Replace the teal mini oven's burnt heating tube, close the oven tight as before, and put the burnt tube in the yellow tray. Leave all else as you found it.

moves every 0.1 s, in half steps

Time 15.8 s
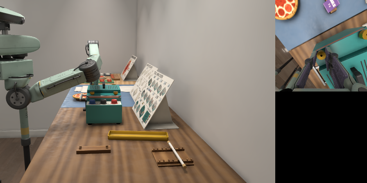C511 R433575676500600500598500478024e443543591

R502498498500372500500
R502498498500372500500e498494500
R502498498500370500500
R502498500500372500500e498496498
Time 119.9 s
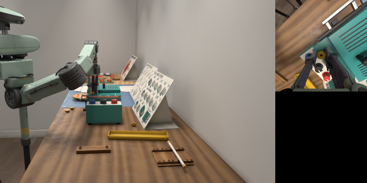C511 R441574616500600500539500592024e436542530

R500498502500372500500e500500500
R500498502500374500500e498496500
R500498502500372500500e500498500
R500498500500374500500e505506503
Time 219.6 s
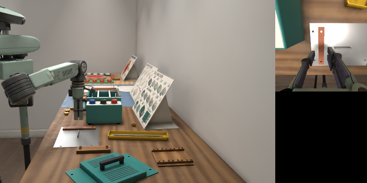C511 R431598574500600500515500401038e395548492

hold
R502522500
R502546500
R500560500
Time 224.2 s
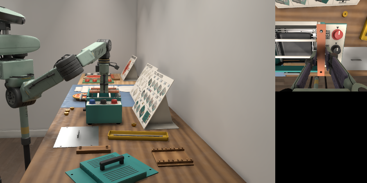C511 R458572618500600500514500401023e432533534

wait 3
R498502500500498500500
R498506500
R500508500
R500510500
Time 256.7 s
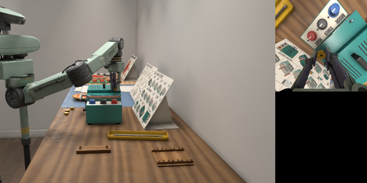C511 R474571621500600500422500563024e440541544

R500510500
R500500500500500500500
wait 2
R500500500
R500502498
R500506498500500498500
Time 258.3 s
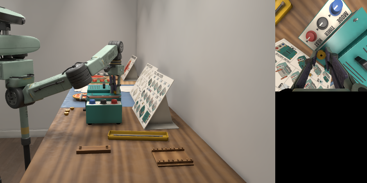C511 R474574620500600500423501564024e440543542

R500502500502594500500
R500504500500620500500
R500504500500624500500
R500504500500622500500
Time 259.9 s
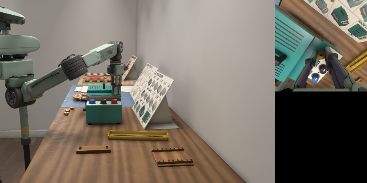C511 R474574620500600500561500421024e435534541

R500504500500626500500e502504500
R500504500500626500500e500500500
R500504500500624500500e500502500
R500504500500624500500e498498500
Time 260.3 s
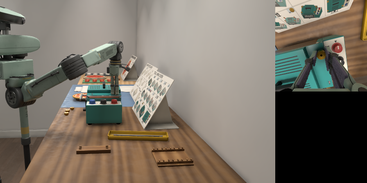C511 R474574621501600500478500402024e435533541

R500504500500624500500e504508499
R500504500502622500500e500500498
R500504500502624500500e504506497
R500504500500622500500e498498498
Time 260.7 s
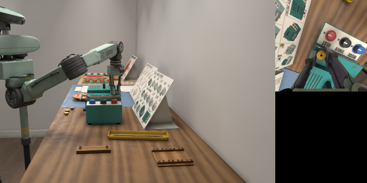C511 R474574621501600500411500455024e435533541

R500504500500614500500
R500504500500578500500
hold
hold
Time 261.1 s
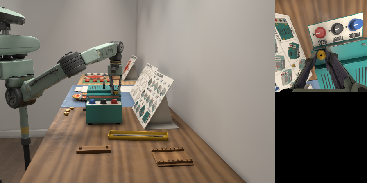C511 R474574620500600500400500509024e434530542

R500504500500500500500
hold
hold
R500502500500450500510
R500500500500400500500
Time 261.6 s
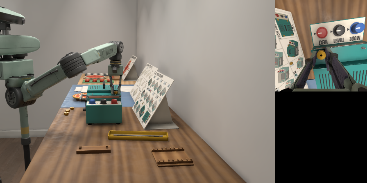C511 R474574621500600500401500488026e434531541

R500498500500370500500e524544500
R500498500500370500500
R500500500500374500500
R500500500498374500500
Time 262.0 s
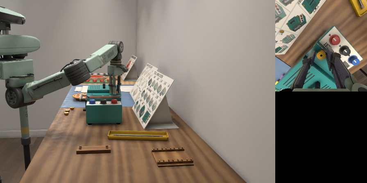C511 R474574620500600500448500415034e438539541

R500500500498374500500
R498500502500374500500e505510503
R500502500500374500500
R500500498500372500500e498494498
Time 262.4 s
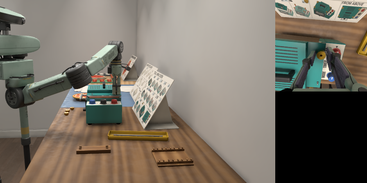C511 R474574620500600500534500406034e440543542

R500500500500374500500
R500500500500372500500e496490499
R498500500500370500500
R500500498500374500500e495492497
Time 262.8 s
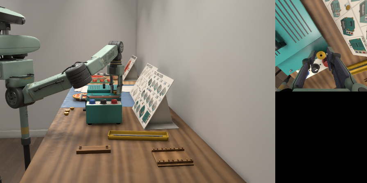C511 R474574620500600500595500468034e440543542

R500500500500372500500e498496498
R500500500500372498500e496490499
R500500500500374500500e500502500
R500500500500372500500e502504502
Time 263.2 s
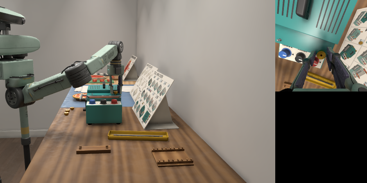C511 R474574620500600500585500553034e439542542

R500500500500372500500e500500500
R500500500500370498500
R500500500500372498500e498494500
R500500500498372500494
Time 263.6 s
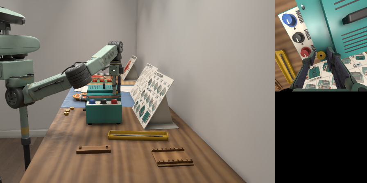C511 R474574620501600500510500600034e440543542

R500500498498374500500e498494500
R500500500500390500487e500498500
R502500500500472500500
R500500500500562500500
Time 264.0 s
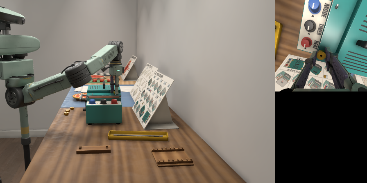C511 R474574620500600500465500594024e439542542

R500500500500616500500
R500500500500628500495e479458497
R500500500500630500500
R500500500500628500500e490480502
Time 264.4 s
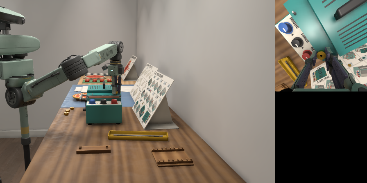C511 R474574620500600500550500586024e436534541

R500500500500626500500e493492497
R500500500500628500500e502504500
R500500500500628500500e498496500
R500500500500628500500e500502500
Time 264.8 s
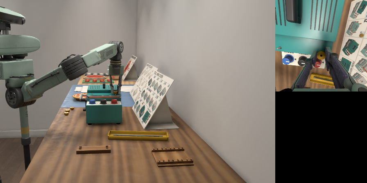C511 R474574620500600500599500515024e435534541

R500500500500630500500e500502500
R500500500500630500500e502504500
R500500500500626500500e500500500
R500500500500628500500e500498500
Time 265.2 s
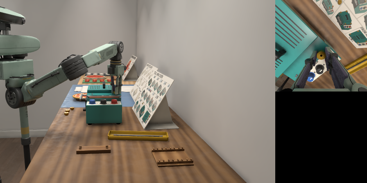C511 R474574621500600500573500432024e435534541

R500500500500626500500e500498502
R500500500500628500500e498498498
R500500500500628500500e502504500
R500500500500628500500e497498496
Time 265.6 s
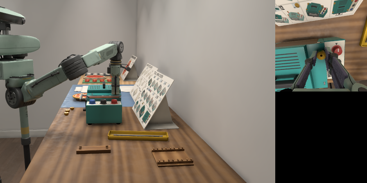C511 R474574620500600500492500400024e435534541

R500500500500628500500e502502500
R500500500500626500500e498498500
R500500500500628500500e502506500
R500500500500630500500e496494499
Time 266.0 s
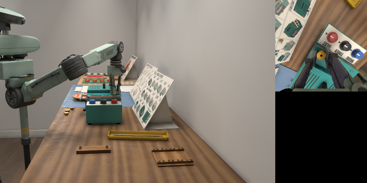C511 R474574620500600500417500444024e435534541

R500500500500626500500
R500500500500618500500e486476500
R500500500500578500500
R500500500500532500500
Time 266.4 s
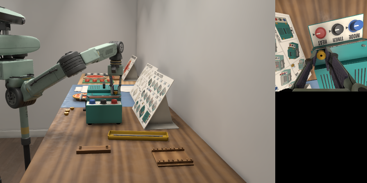C511 R474574620500600500400500508024e433530541

hold
hold
R500500502500450500510e512522498
R500498502500400500500
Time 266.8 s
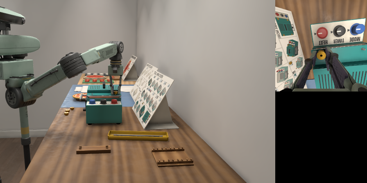C511 R474575620500600500401500488028e434531541

R500498502500376500500
R500500500500372500500
R500502500500372500500
R500500500500372500500e521542505
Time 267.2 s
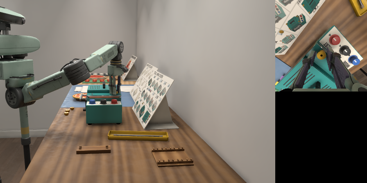C511 R474574620500600500448500414034e438539542

R498500500500372500500e513526504
R498500502500374500500e502504502
R500500500500374498500
R500500500500372498500e500498500
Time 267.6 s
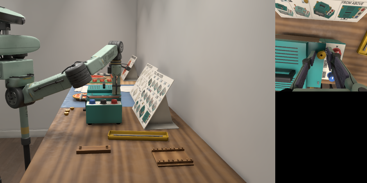C511 R474574621500600500534500406034e440542542

R500502500500372500500
R500500500498372500500e496490501
R498500500500370500500
R500498498500372500500e498496498
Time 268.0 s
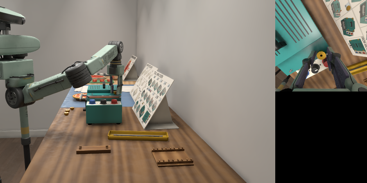C511 R474574621500600500595500469034e440542542

R500500500500374500500e500500500
R500500500498374500500e500500500
R500500500500374500500e500498500
R500500500500372500500
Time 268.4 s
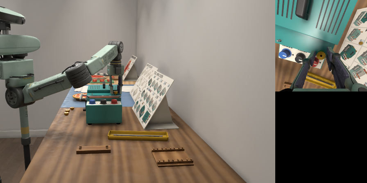C511 R474574621500600500584500554034e440542542

R500500498500372500500e498496498
R500500500500372500500
R502500498500374500500e496492499
R500500500500374500494
